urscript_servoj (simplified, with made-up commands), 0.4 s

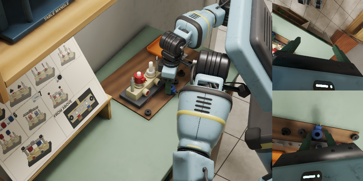R joints 126 49 -92 111 -86 90 -118, 484 -228 41, 0 0 -100, 0 100 0, 45. L joints 150 37 -67 115 131 -113 92, 331 155 301, 0 0 -100, 0 100 0, 110. Torso joints 345. Base. Camera 320 846 1110, 19 -68 -71, -97 -26 -1
right: servoj([2.1980, 0.8606, -1.6036, 1.9395, -1.5073, 1.5786, -2.0604])
right: rq_move(150)
left: servoj([2.6187, 0.6517, -1.1730, 2.0154, 2.2876, -1.9659, 1.5979])
left: rq_move(0)
set_torso([0.345])
set_base([0.000, 0.000, 0.0000])

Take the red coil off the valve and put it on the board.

right: servoj([2.2986, 0.8326, -1.5856, 1.8856, -1.4156, 1.6429, -1.8046])
